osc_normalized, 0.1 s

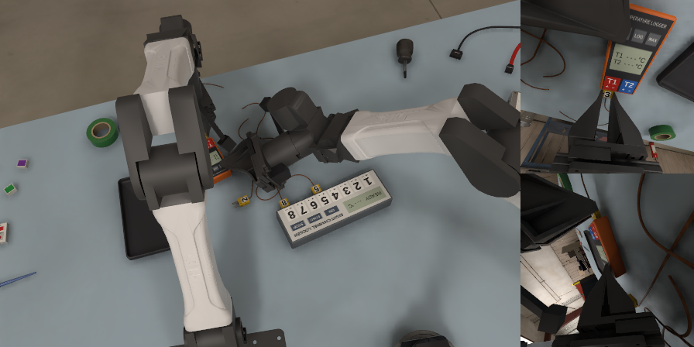R 412 260 879, -12 90 -42, 0 -42 -91, 0. L 489 298 873, 20 7 -98, -34 94 0, 15. Camera -81 196 1670, 50 0 -87, -14 -99 -8

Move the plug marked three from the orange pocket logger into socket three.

[-0.001, -0.003, -0.001, 0.000, 0.000, 0.006, 1.00, 0.048, 0.021, 0.005, 0.015, -0.049, 0.008, 0.87]
